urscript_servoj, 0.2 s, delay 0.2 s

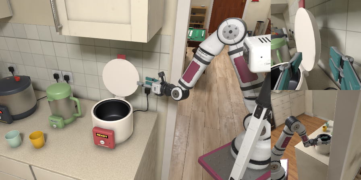R joints -13 26 21 134 18 -65 172, 716 259 305, 95 29 -14, 27 -95 -13, 60. Torso joints 524. Camera -159 760 849, 77 -39 -51, -46 -89 0
servoj([-0.2330, 0.4607, 0.3647, 2.3447, 0.3174, -1.1322, 3.0087])
rq_move(128)
set_torso([0.524])

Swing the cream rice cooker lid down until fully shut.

servoj([-0.2149, 0.4692, 0.3813, 2.3465, 0.3122, -1.1545, 3.0154])
